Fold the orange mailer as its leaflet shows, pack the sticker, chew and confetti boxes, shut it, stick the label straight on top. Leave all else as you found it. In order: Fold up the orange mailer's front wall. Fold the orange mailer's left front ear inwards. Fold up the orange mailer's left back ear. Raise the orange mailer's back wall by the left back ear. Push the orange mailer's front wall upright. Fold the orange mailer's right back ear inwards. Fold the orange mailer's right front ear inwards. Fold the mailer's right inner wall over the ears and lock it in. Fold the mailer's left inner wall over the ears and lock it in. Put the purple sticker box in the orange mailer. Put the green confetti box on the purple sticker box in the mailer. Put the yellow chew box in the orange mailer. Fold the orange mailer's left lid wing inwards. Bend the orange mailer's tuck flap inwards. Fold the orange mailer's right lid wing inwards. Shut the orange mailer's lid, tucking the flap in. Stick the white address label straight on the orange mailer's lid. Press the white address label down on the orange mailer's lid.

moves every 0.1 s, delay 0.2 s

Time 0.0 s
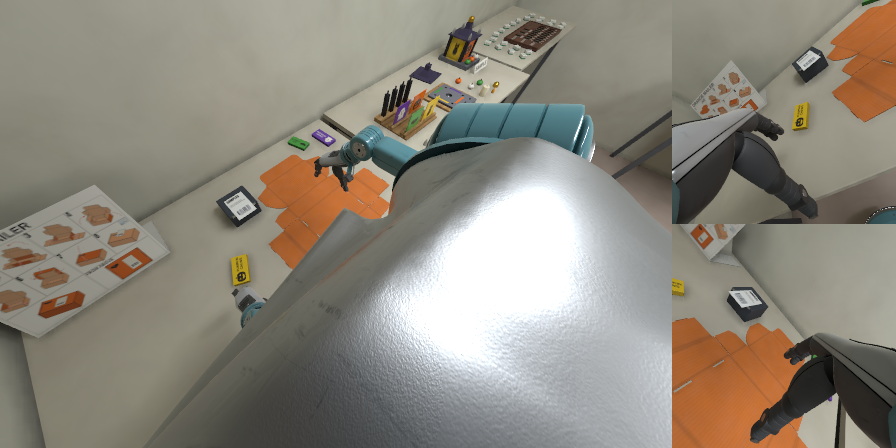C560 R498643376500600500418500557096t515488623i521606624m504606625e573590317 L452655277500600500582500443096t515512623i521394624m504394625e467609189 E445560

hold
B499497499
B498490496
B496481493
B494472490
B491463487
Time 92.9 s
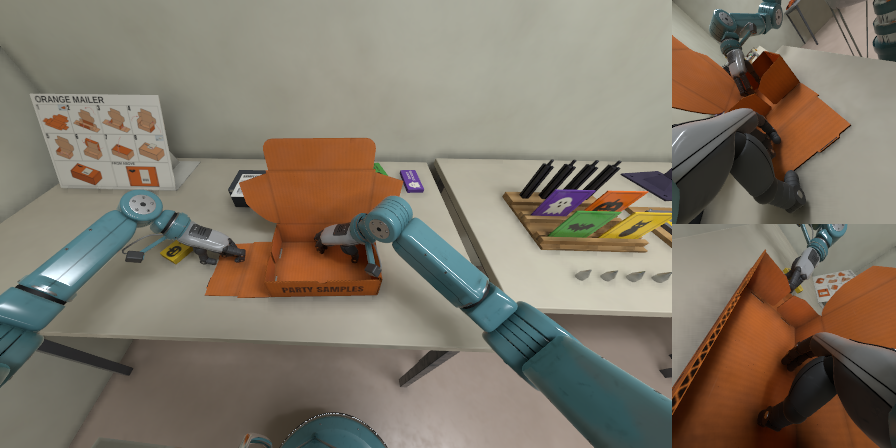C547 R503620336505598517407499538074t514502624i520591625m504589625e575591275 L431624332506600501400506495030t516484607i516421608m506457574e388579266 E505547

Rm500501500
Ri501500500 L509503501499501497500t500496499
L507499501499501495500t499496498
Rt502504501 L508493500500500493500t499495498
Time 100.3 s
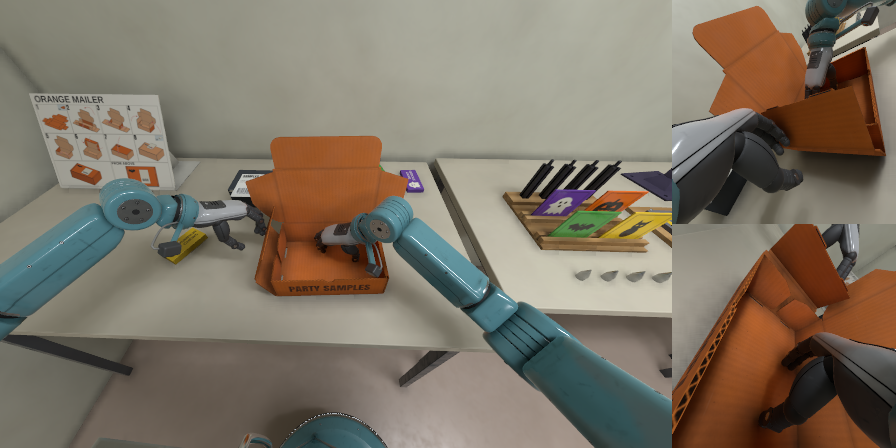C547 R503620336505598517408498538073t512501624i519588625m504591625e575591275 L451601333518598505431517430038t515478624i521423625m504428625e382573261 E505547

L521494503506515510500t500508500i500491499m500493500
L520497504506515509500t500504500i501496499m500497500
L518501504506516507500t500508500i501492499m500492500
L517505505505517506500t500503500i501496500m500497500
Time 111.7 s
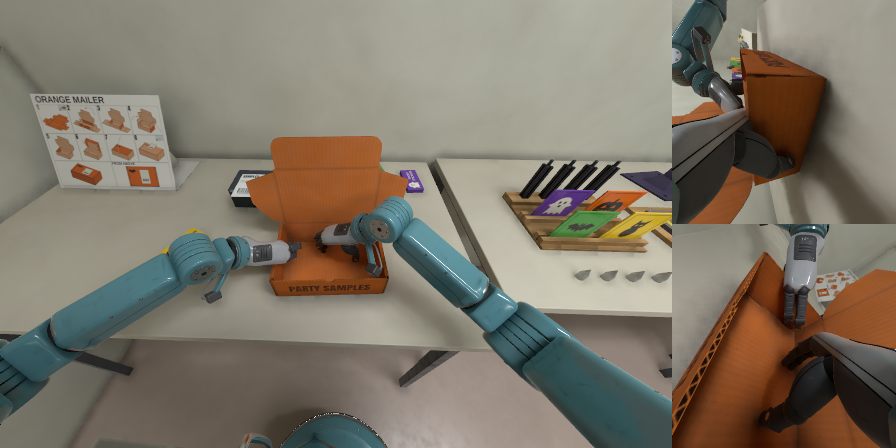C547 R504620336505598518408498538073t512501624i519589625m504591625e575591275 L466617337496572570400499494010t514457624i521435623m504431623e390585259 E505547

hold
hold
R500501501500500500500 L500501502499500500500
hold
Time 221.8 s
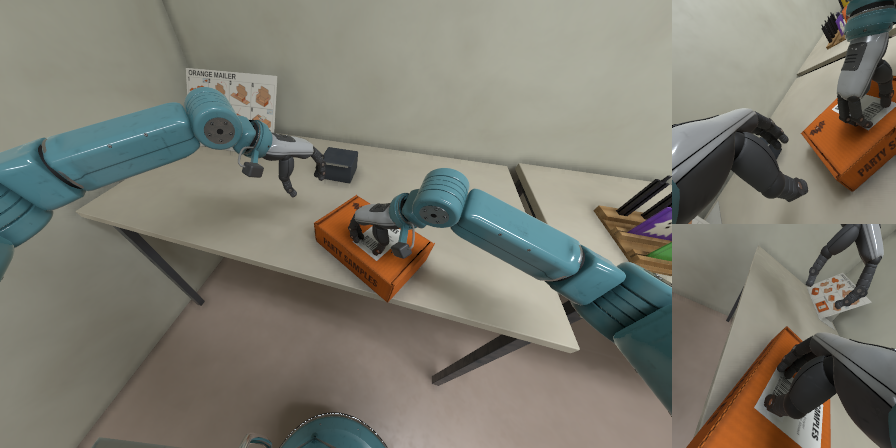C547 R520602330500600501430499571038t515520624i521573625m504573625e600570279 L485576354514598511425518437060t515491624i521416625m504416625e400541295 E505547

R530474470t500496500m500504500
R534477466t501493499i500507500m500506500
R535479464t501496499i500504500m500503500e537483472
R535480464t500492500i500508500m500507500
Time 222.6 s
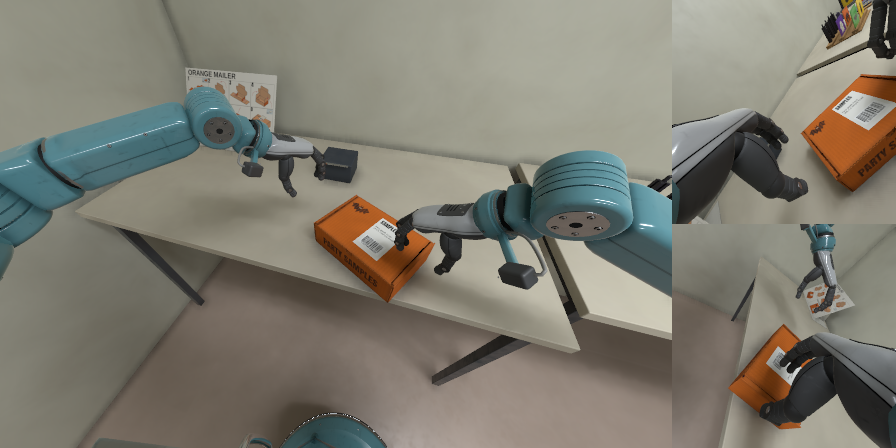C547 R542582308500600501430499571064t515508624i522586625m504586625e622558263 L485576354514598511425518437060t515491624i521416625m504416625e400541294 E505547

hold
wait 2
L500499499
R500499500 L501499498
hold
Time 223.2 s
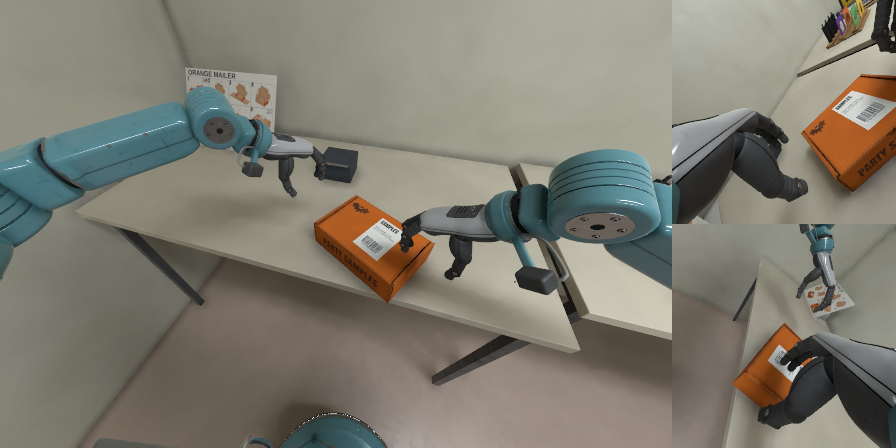C547 R543582307500600500430500571069t515504624i522589625m504589625e623558262 L485576354514598511425518437060t515491624i521416625m504416625e400541294 E505547

hold
hold
hold
hold
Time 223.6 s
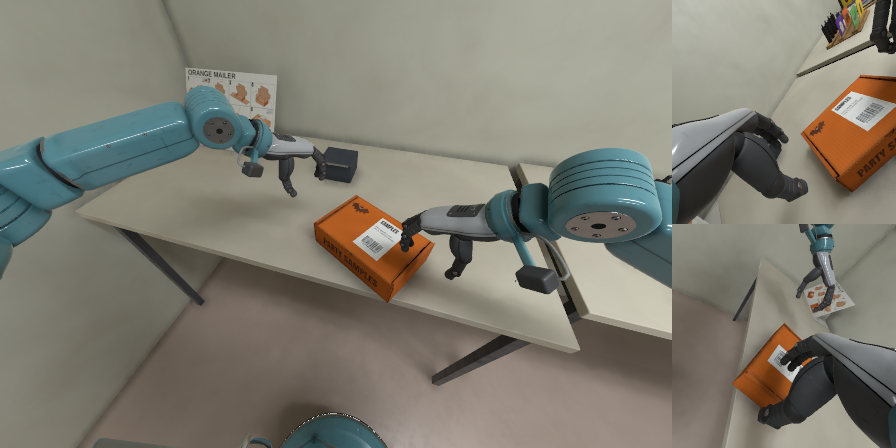C547 R543582307500600500430500571069t515504624i522589625m504589625e623558262 L485576354514598511425518437060t515491624i521416625m504416625e400541294 E505547

hold
hold
hold
hold
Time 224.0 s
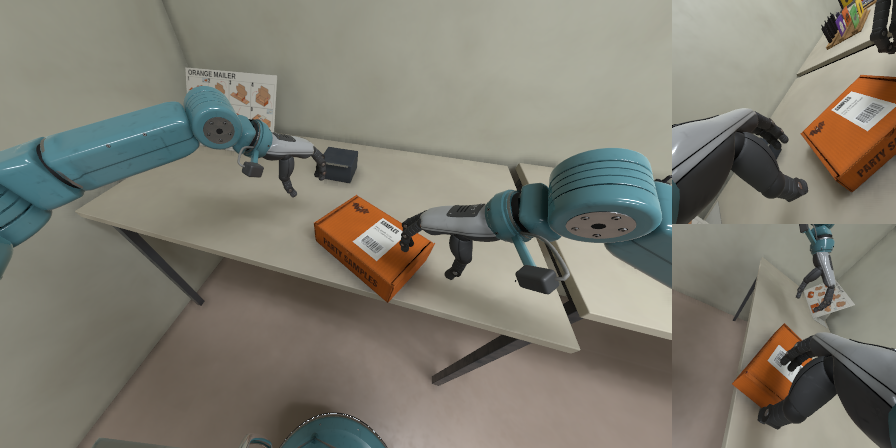C547 R543582307500600500430500571069t515504624i522589625m504589625e623558262 L485576354514598511425518437060t515491624i521416625m504416625e400541294 E505547

hold
hold
hold
hold
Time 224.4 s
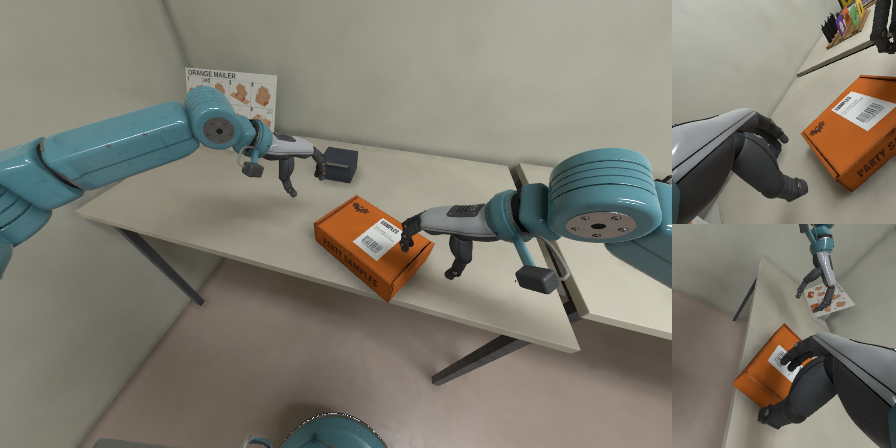C547 R543582307500600500430500571069t515504624i522589625m504589625e623558262 L485576354514598511425518437060t515491624i521416625m504416625e400541294 E505547

done
